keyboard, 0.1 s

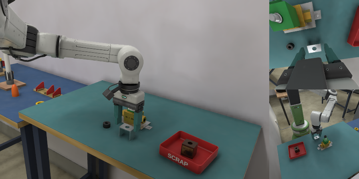R -5 407 721, 0 100 0, 83 0 -56, 68. Camera 460, 2 36 93, 100 -5 0

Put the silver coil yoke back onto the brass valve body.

> d1 f5
